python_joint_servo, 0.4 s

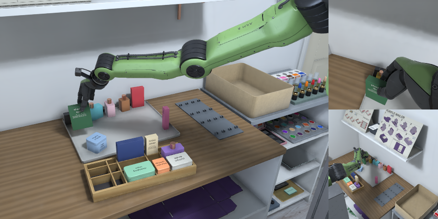R joints 41 39 36 -52 76, 580 -642 145, 34 0 -94, 1 -100 0, 15, tips 15 33 125, 21 64 126, 4 63 125, -10 40 66. Torso joints 812. Base. Camera 656 358 662, -32 -82 -48, -93 36 2
arm.servo_j([0.716, 0.679, 0.626, -0.913, 1.329])
arm.gripper.move(0.015)
arm.move_thumb(0.015, 0.033, 0.125)
arm.move_index(0.021, 0.064, 0.126)
arm.move_middle(0.004, 0.063, 0.125)
arm.move_ring(-0.010, 0.040, 0.066)
torso.move(0.812)
base.move(0.000, 0.000, 0.000)

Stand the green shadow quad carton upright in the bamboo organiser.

arm.servo_j([0.719, 0.676, 0.607, -0.894, 1.329])
arm.gripper.move(0.000)
arm.move_thumb(0.015, 0.044, 0.122)
arm.move_index(0.021, 0.059, 0.125)
arm.move_middle(0.004, 0.057, 0.123)
torso.move(0.859)
